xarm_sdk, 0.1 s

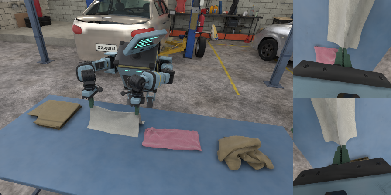R 673 -163 946, 6 0 -100, 100 -3 6, 2. L 685 144 945, 5 0 -100, -100 3 -5, 2. Base. Camera 1553 362 1588, -85 -16 -51, -20 98 2
right.set_servo_cartesian([672.9, -162.6, 946.5, 176.7, 0.0, 88.2])
right.set_gripper_position(18)
left.set_servo_cartesian([684.6, 143.6, 944.8, -177.0, 0.1, -91.9])
left.set_gripper_position(18)
base.move(0.0, 0.0, 0.0)

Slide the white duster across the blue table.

right.set_servo_cartesian([679.5, -162.6, 973.0, 173.8, -0.1, 88.7])
right.set_gripper_position(0)
left.set_servo_cartesian([686.1, 143.9, 972.1, -174.3, 0.1, -91.1])
left.set_gripper_position(0)
base.move(0.0, 0.1, 0.0)
